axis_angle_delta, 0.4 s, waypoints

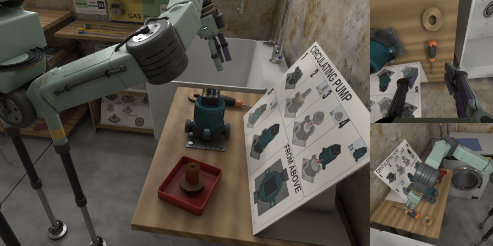R 579 429 157, 42 4 -91, -10 100 0, 60. Base. Camera 790 -364 511, -31 74 -60, 92 40 2

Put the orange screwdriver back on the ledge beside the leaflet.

done
